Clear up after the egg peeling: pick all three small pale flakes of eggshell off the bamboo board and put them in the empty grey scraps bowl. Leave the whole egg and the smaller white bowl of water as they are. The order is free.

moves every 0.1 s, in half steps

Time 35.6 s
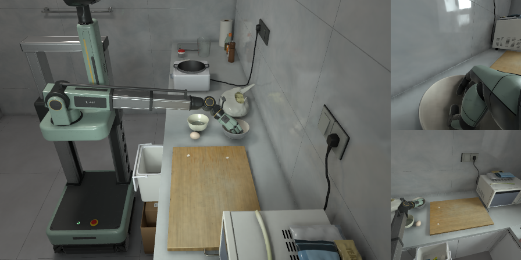C536 R563742580559580512541484410012t517528606i518566608m506543574r490541566e494705594

R483418466498498500500
R468408436493498503500
R454422407491498514500
R447442385489500524500
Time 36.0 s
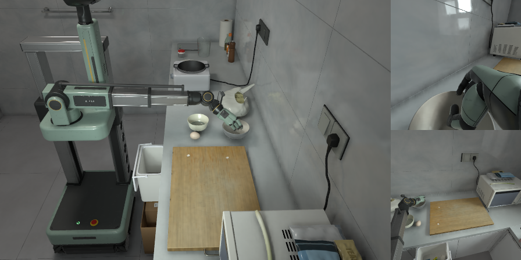C536 R560729573557581511542482411012t517528606i518566608m506543574r490541566e491694588

R441470371488502536500
R440490367489502543500
R440504367490502547500
R442518367492502547500
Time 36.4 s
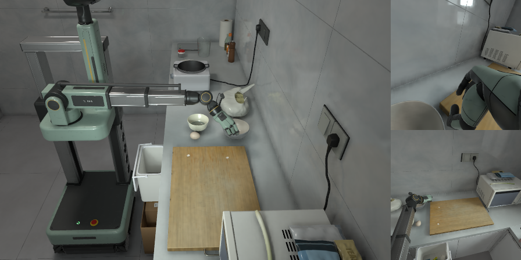C536 R550727553540592505545486412012t517528606i518566608m506543574r490541566e489686573

R444532370494502546500
R445546374497502542500
R453558394500502537500
R462564416502502529500
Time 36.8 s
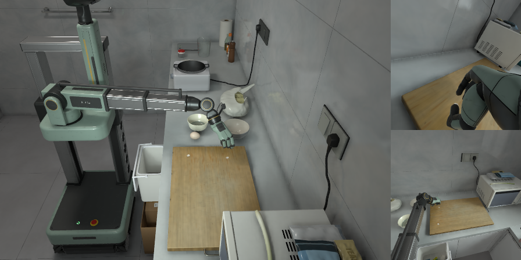C536 R541733533518598503546494412012t517528606i518566608m506543574r490541566e491686557

R475558444502500521500
R485546466499500512500
R492526482
hold
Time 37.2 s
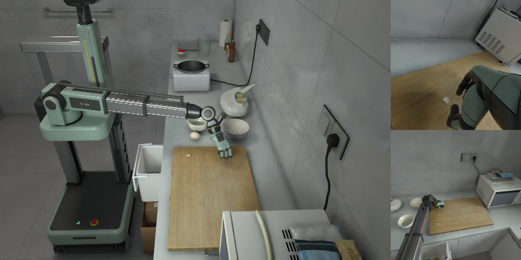C536 R537742526509600503547499411012t517528606i518566608m506543574r490541566e492691551

hold
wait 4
R498498500
hold
hold
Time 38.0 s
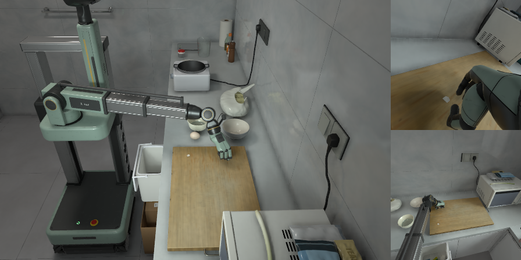C536 R537743526508600503546499411012t517528606i518566608m506543574r490541566e492691551

R505502503
R511506504
R517510506502500500500
R517512506
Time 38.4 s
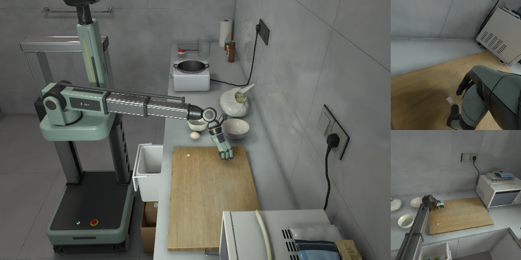C536 R539744527508600503546499411012t517528606i518566608m506543574r490541566e493692552

R514514503
R510512502
R506510501
R502506500
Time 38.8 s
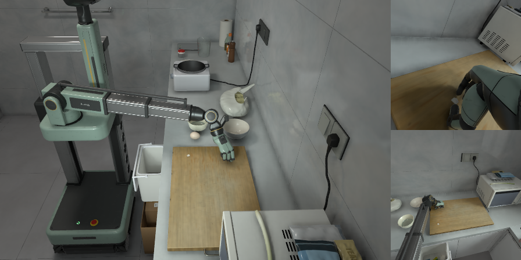C536 R541746528508600504546500411012t517528606i518566608m506543574r490541566e496694552

hold
hold
Rt500502500i500498500
R498500498t500505500i500495500
hold
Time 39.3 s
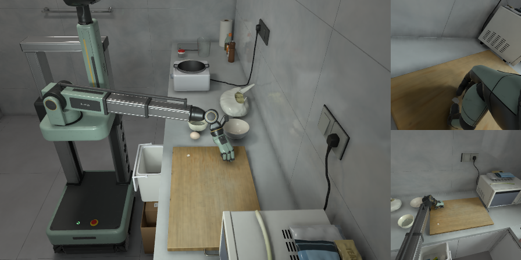C536 R541746528508600504546500411008t517531606i518563608m506543574r490541566e496695552

Ri501495500
Ri501495500
Rt501502500i501495500
Rt500502500i500495500
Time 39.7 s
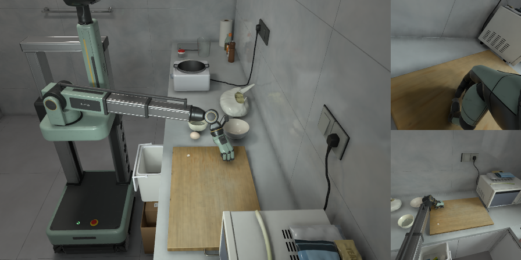C536 R541746528508600504546500411002t517534606i519557608m506543574r490541566e496695552

R498500498t500503500i500495500
Rt500500501i499500500
Rt500500499i500499499m500500499r500500499
Rm500500497r500500498
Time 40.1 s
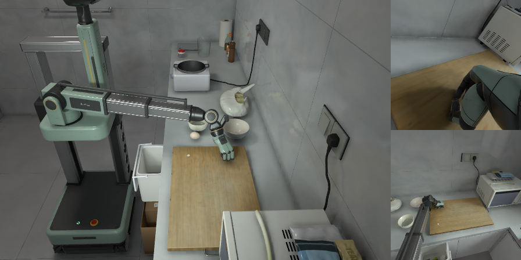C536 R541746528508600504546500411000t517534606i519556607m506543573r490541565e496695552

Rr500500497
Rt500501500i500498500m500500497
R496496497
R496492497
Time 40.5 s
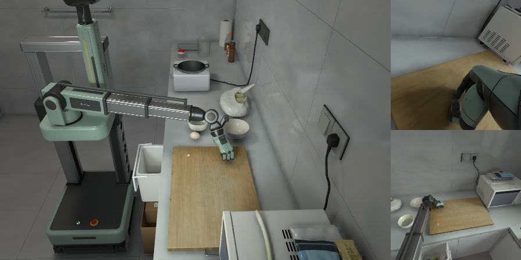C536 R541746527508600504546500411000t517534606i519555608m506543570r490541563e496695552

R498486498
R498478500
R498470500t500502499i500498499r500500499
R498464500
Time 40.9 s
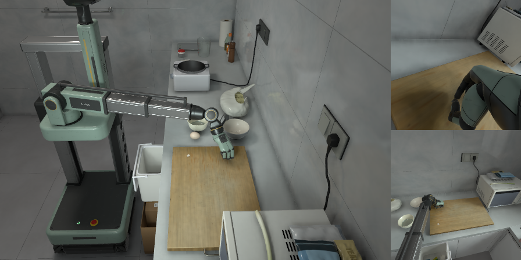C536 R541743527508600504546500411000t517534606i519555608m506543570r490541562e496693552

R498462498
R498464498
R498474498
hold
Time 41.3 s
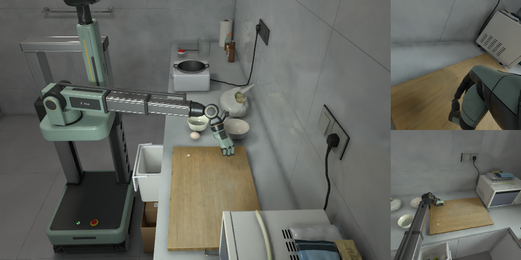C536 R541739527508600504546500411000t517534606i519555608m506543570r490541562e496688552

R498492500
hold
hold
R503478513499500494500
R510458529499500485500
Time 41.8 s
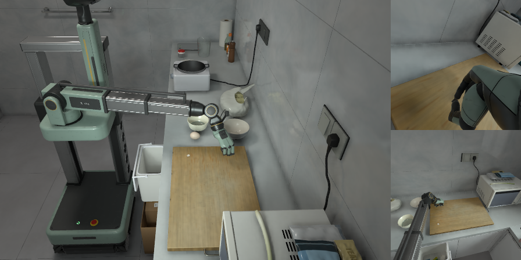C536 R541738528508600504546499411000t517534606i519555608m506543570r490541562e496687552

R519444557500500471500
R526442579500500461500
R530452592502502451500
R532462599503502447500
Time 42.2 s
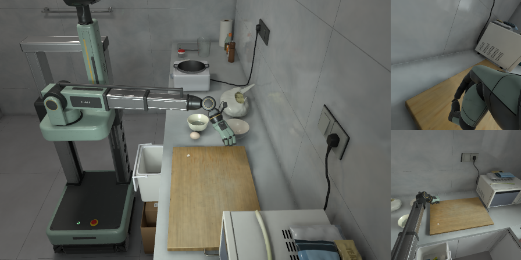C536 R545730538525597503545491411000t517534606i519555608m506543570r490541562e492684562

R531474596505502446500
R531484594507500446500
R530492592509500447500
R530498592511500447500
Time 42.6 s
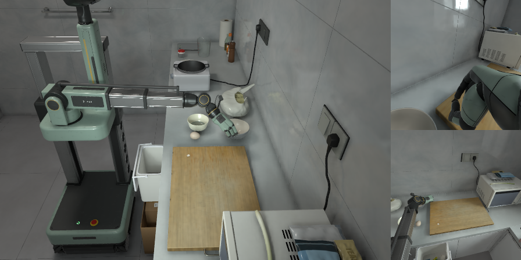C536 R552726553551586506541481411000t517534606i519555608m506543570r490541562e486689574

R533500595515500448500
R535506597516498452500
R537508598516496461500
R536510593514494470500
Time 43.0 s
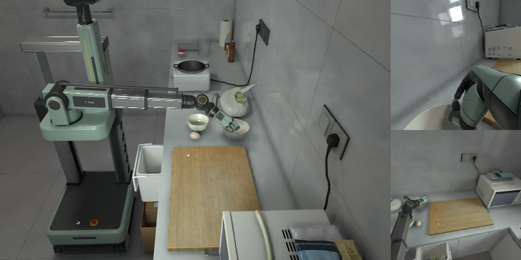C536 R558726568571569512536478409000t517534606i519555608m506543570r490541562e484698585

R531510578510496482500
R522508560506496489500
R513504535
hold
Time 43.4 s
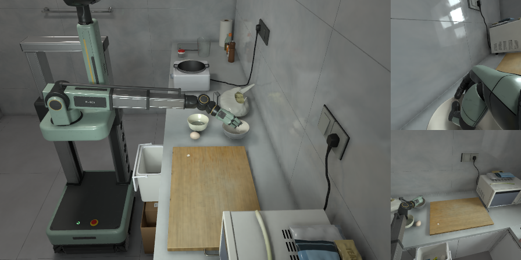C536 R563728579577562516536479409000t517534606i519555608m506543570r490541562e487702592

hold
hold
R498498498
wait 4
R499496496
hold
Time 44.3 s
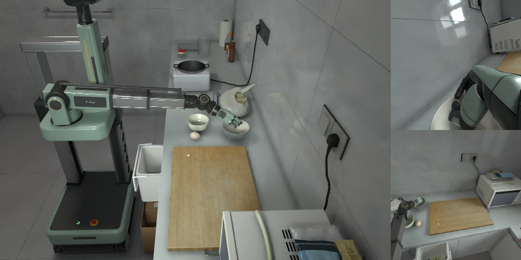C536 R563728580577562516536479409000t517534606i519555608m506543570r490541562e487702593

hold
R498512498499500506500
R498528498497500514500
R500544498495500523500
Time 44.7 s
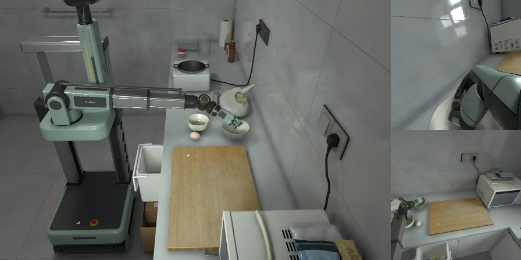C536 R563729580575564516537480409000t517534606i519555608m506543570r490541562e488703593

R500550498491500531500
R502550498491500531500
R500544498492500529500
R500538498495500522500
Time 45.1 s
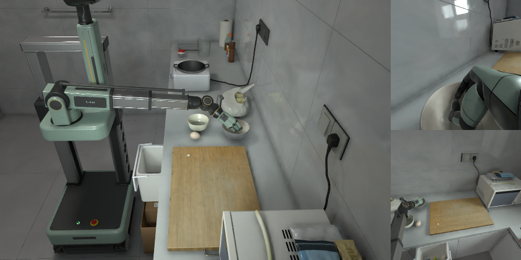C536 R563738580565575513539482410000t517534606i519555608m506543570r490541562e492704594

R500528498497500516500
R500518498
R498508498
hold
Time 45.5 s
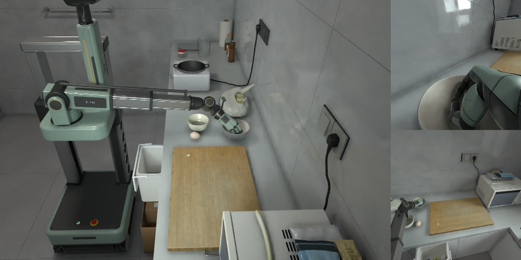C536 R563742580559580512541483410000t517534606i519555608m506543570r490541562e494705594

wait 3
R498496498t500501500i500499500
Rt500499500i500501500
hold
Rt500499500i500502500
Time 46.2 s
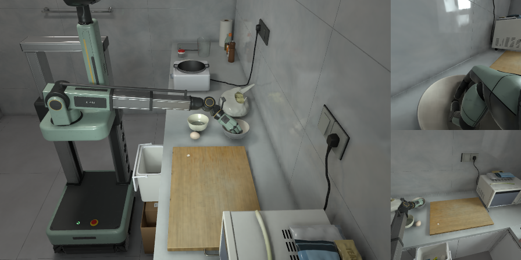C536 R563742580559580512541483410001t517534606i519556608m506543570r490541562e494705594

Rt500497500i499505500m500500501r500500501
Rt500494501i499508500m500500502r500500503
Rt500494500i499508500m500500502r500500503
Rt500497500m500500502r500500503
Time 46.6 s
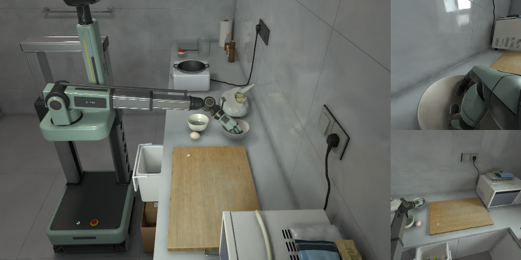C536 R563742580559580512541483410011t517528607i518563608m506543572r490540564e494705594

Rm500500502
Rt500501500m500500502
R498486498
R496464497
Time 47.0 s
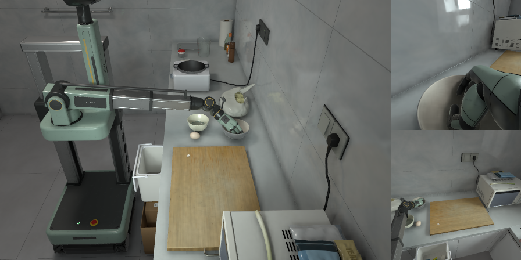C536 R563742580559580512541483410012t517528607i517566608m506543574r490540566e494705594

R482440488501500494500
R457420473503500486500
R428420454504502482500
R405434439499502484500
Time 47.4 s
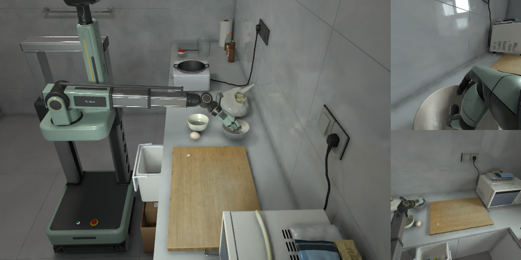C536 R558732577563577513540482410012t517528607i518566608m506543574r490540566e488698591

R390452430496502491500
R385470423491502504500
R384482420490502518500
R385490423487504532500
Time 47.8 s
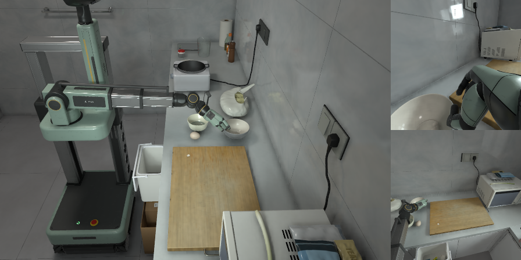C536 R542726566564576509539479410012t517528607i518566608m506543574r490540566e471694583

R387494423488504538500
R391498426489504545500
R393504426490502547500
R395510427492502547500
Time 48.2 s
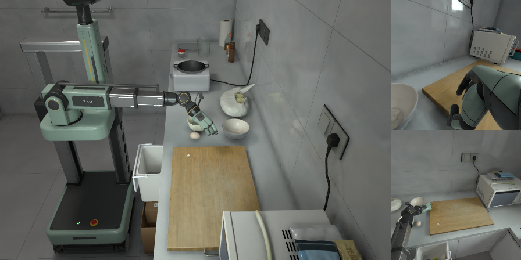C536 R524727554546589503541482411012t517528607i518566608m506543574r490540566e461688575

R395514427492502547500
R393520426494504546500
R393526424496504546500
R393534424499506543500
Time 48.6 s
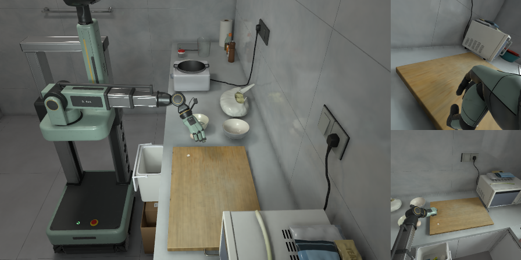C536 R507730543523597500543489411012t517528607i518566608m506543574r490540566e455684568

R400544430500506539500
R416552442500506531500
R436552456499504522500
R457544471499504516500
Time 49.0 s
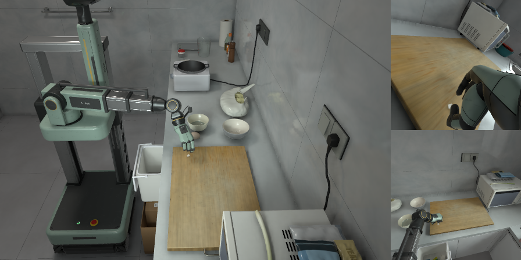C536 R492738533505600499542497409012t517528607i518566608m506543574r490540566e450688560

R474532480500502510500
hold
hold
hold
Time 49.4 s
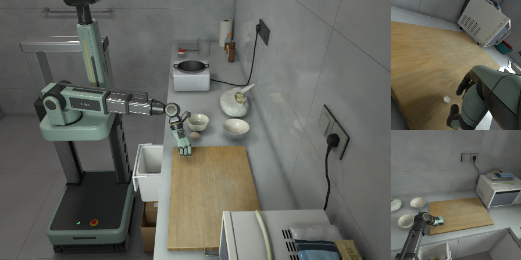C536 R489742531501600499541499409012t517528607i518566608m506543574r490540566e449690559

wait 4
R500498500
hold
hold
R498498500
hold
hold
R504502499
R510508500
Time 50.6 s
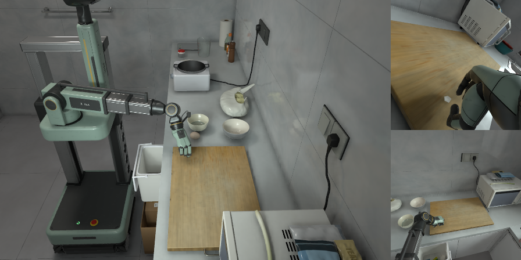C536 R489742531500600499541499409012t517528607i518566608m506543574r490540566e449691559

R514514501
R516516501500502500500
R513516499
R509514498
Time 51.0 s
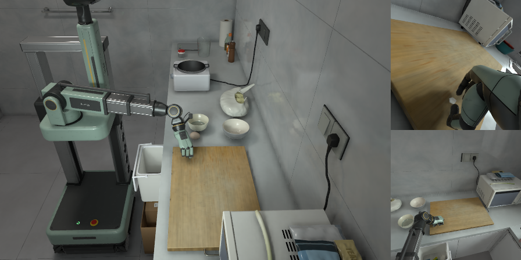C536 R492745531500600499541499409012t517528607i518566608m506543574r490540566e452693559

R504512499
R500508498
hold
hold
Rt500502500i500498500
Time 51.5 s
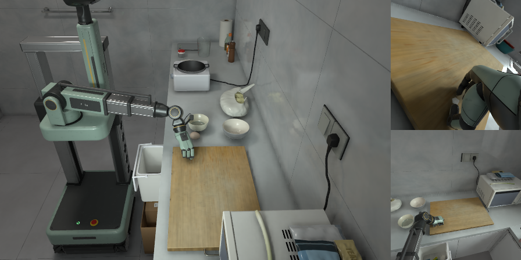C536 R492746531500600499541499409012t517528607i518565608m506543574r490540566e453694559

Rt500505500i500495500
hold
Ri500495500
Rt500502500i500495500
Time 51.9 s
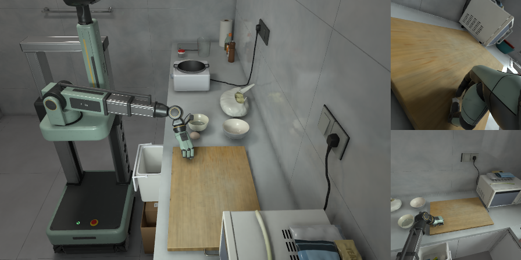C536 R492746531500600499541499409004t517533606i518560608m507543574r490540566e453694559

hold
Rt500502500i500495500
Rt500503500i500496500
Rt500499500i500499500
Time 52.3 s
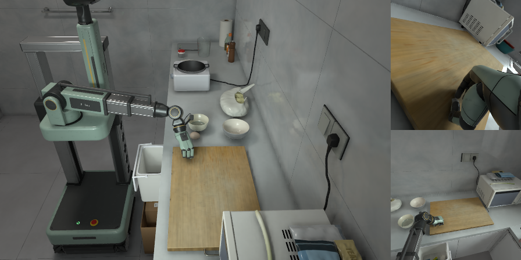C536 R492746531500600499541499409001t517534607i518556608m507543574r490540566e453694559

Rt500501499i500498499m500500498r500500498
Rt501501499m500500497r500500497
Rt501502499m500500497r500500497
Ri500497499m500500497r500500497
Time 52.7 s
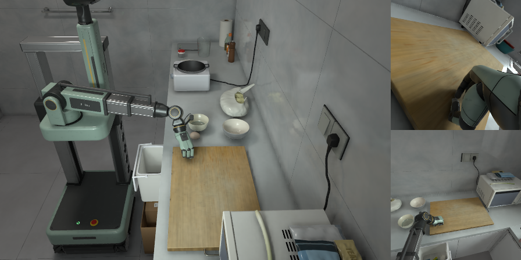C536 R492746531500600499541499409001t518534606i519556608m507543571r490541563e453694559

R498498500
R498494500
R498486500
R498478500m500500499r500501499
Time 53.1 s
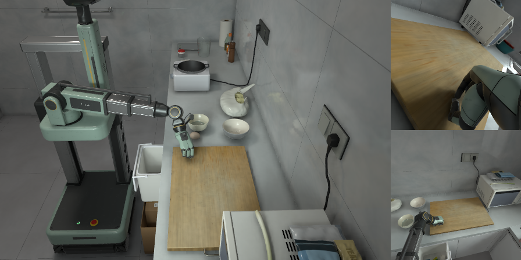C536 R492745531500600499541499409001t518534606i519556608m507543569r490541561e453694559

R498470498
R498466498
R498462498
R498464498
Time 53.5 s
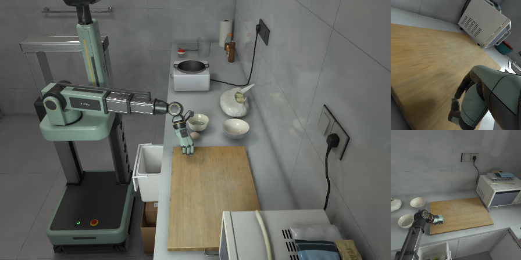C536 R492740531500600499541499409001t518534606i519556608m507543568r490541560e453690559

R498474498
R498484498
hold
hold
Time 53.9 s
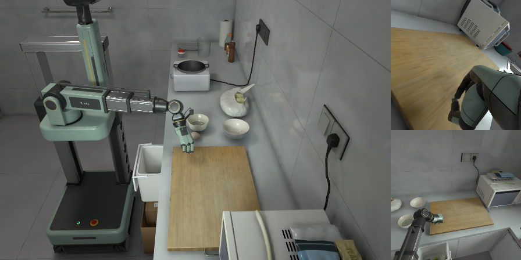C536 R492738531500600499541499409001t518534606i519556608m507543568r490541560e452687559

hold
R512482509499498496500
R528466520500498490500
R555450540500496482500
R576448557500494471500
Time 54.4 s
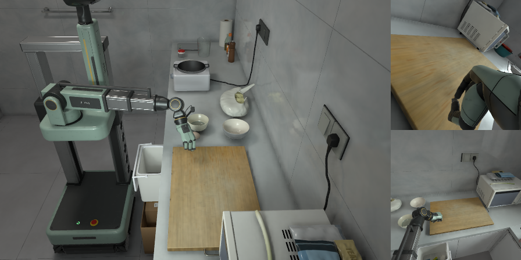C536 R496734534504600499541497409001t518534606i519556608m507543568r490541560e454685561

R594454569502494464500
R601462574503494458500
R601472574503496456500
R599480572506496452500
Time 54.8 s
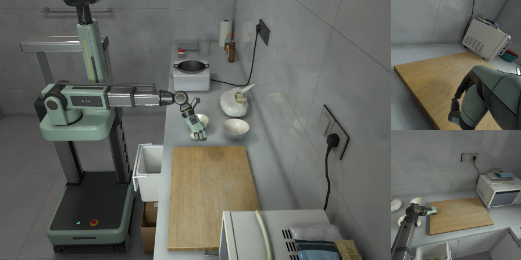C536 R512728545524597500543489410001t518534606i519556608m507543568r490541560e459683569

R595486571506496452500
R594490567508496451500
R592494566510498451500
R590498566512498451500t499502499i501497498
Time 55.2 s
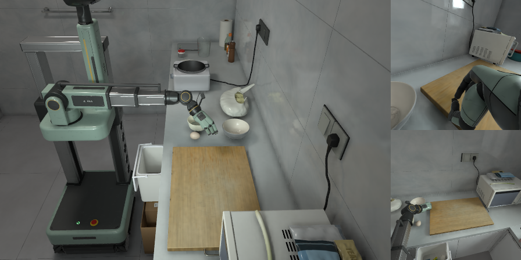C536 R528726556547588503540482410001t518534606i519556608m507543568r490541560e465688577

R592500568512498451500
R594504569514496452500
R600506570515496456500
R603508573516494461500
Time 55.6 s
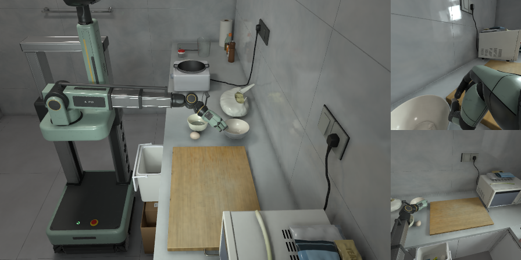C536 R544726567568573510536478409001t518534607i519556608m507543568r490541560e472696584

R600510568514494470500
R589508562510494480500
R571506550
R552504535503498495500
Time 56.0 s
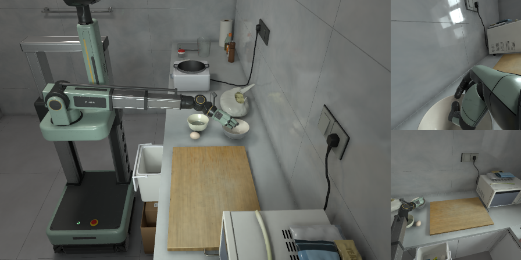C536 R559727577576563516536479409001t518534607i519556608m507543568r490541560e483701591

R530502521
hold
R504498503500500498500
hold
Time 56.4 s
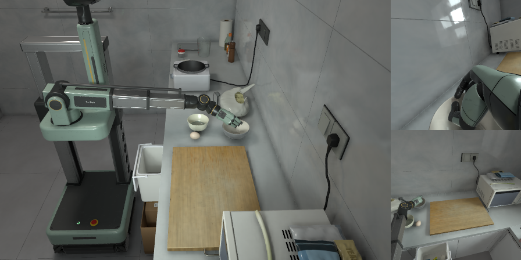C536 R563728580577562516536479409001t518534607i519556608m507543568r490541560e487702593

hold
hold
R499512496499500506500
R499526496497500514500
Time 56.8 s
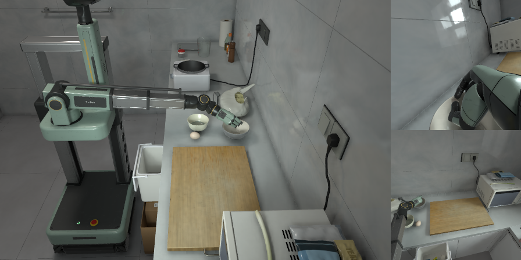C536 R563729580577562516536479409001t518534607i519556608m507543568r490541560e487703593

R499542494495500523500
R501550496493500531500
R500550498493500533500
R502546500494500529500
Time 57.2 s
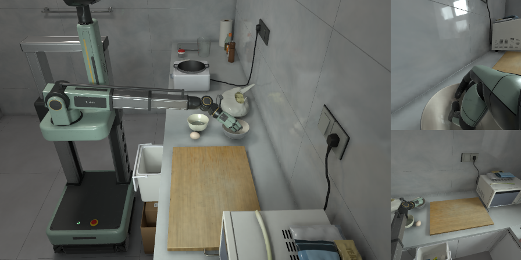C536 R563737580566574514539482410001t518534607i519556608m507543568r490541560e491704593

R500536500495498523500
R500528498497498516500
R498518498
R498508498499500504500
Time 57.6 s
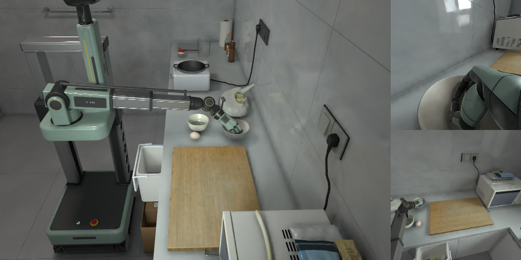C536 R563742580559579513541484410001t518534607i519556608m507543568r490541560e494705594

R498502498
hold
hold
Rt500501499i500499499
R498496498t501500500i500499500
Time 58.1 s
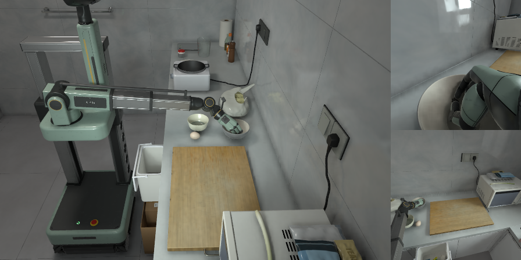C536 R563743580559580512541484410001t518534607i519556607m507543568r490541560e494706594

Rt500499500i500501500
hold
Rt500498500i500502500
R498496500t500496500i499506500m500500502r500499502
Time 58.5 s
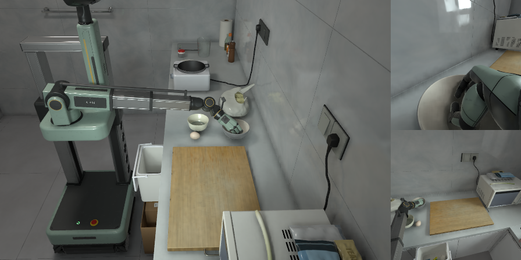C536 R563742580559580512541484410004t518532607i519557608m507543568r490541560e494705594

Rt500494500i499509500m500500504r500499504
Rt500496500i499507500m500500504r500499504
Rt500499500m500500503r500500503
R498490498r500500502
